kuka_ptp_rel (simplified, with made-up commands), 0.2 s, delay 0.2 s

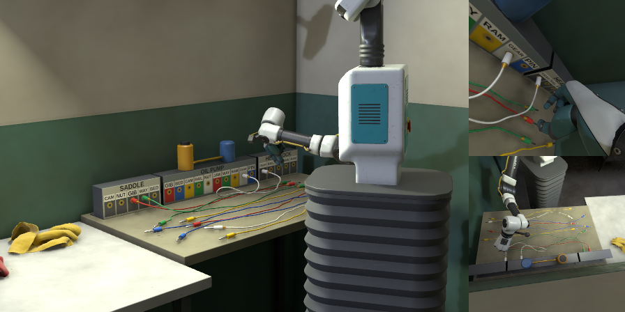R joints 17 45 83 3 -89 33, 401 -634 917, -36 -25 -90, 63 -78 -4, 12, tips 15 27 124, 15 66 125, 6 44 74, -10 40 66, -21 39 60. Torso joints 359. Base. Camera -174 1760 1442, 30 -93 -20, -95 -30 -1

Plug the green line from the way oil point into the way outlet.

PTP_REL {A1 -4.61, A2 1.05, A3 1.38, A4 -1.56, A5 5.06, A6 -3.07}
GRIP(12.6)
